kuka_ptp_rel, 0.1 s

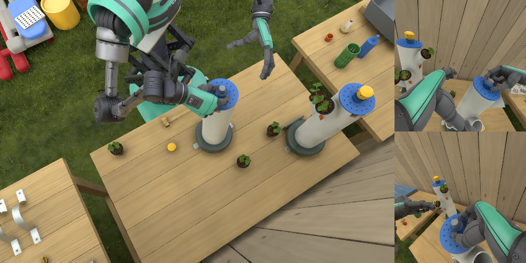R joints 23 50 24 125 77 -85 58, 461 -277 439, 20 72 -66, 97 -26 1, 17, tips 17 24 124, 16 66 125, 7 45 63, -10 43 56, -22 42 51. L joints 79 25 -58 103 74 -54 71, 478 -144 439, -27 -77 -57, -94 34 -1, 96, tips 16 27 114, 21 -121 115, 4 -121 116, -12 -122 112, -28 -115 94. Torso joints 245. Base. Camera 571 -629 1138, -16 29 -95, 88 48 0

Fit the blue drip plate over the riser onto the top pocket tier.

R: PTP_REL {A1 0.14, A2 0.10, A3 0.02, A4 -0.05, A5 0.12, A6 -0.09, A7 0.06}
R: GRIP(17.9)
R: SET_thumb({thumb_x -0.1, thumb_y -1.5, thumb_z 0.1})
R: SET_index({index_x 0.1, index_y 1.4, index_z 0.0})
